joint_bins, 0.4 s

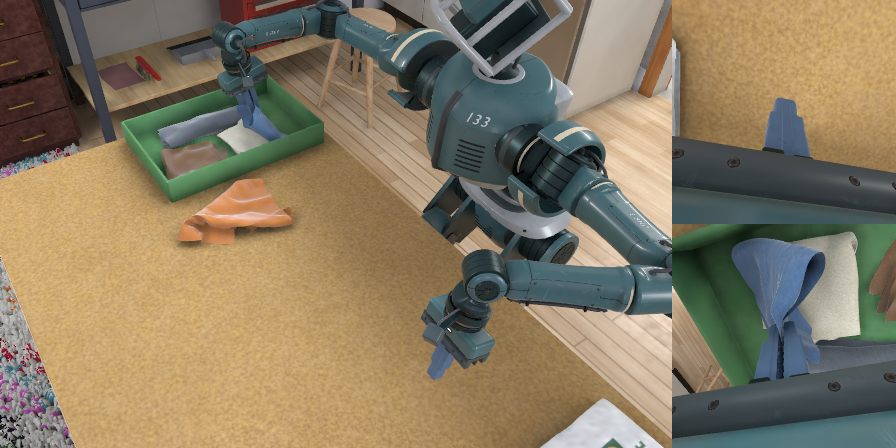R joints 81 85 -73 96 -88 111 -82, 348 -500 109, -22 -1 -98, 97 7 -22, 3. L joints 121 80 -115 116 -91 80 36, 428 372 119, 27 -1 -96, 0 -100 1, 0. Torso joints 278. Base. Camera 871 787 999, -37 -62 -69, -86 51 1

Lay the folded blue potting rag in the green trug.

122 103 122 99 121 135 122 4 128 128 128 128 128 128 128 9 128 128 128 128
